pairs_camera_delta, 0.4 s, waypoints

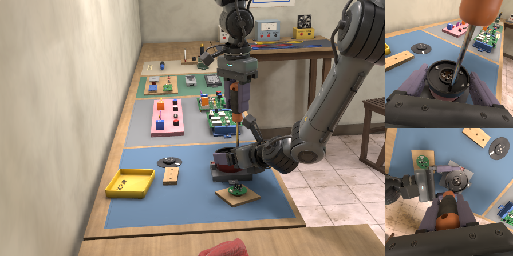R 113 -58 1185, 4 94 35, -65 -24 72, 33. L 105 70 1248, -47 4 88, 86 -20 46, 81. Base. Camera 544, -4 -94 -33

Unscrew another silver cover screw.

R: position x=+1 y=+2 z=+3 rotation rx=-2.4 ry=-52.4 rz=-18.5 grip=-13 | L: position x=+0 y=+0 z=+0 rotation rx=+0.1 ry=+0.0 rz=+0.0 grip=-9 | base forward=+0 left=+0 turn_left=+0.0
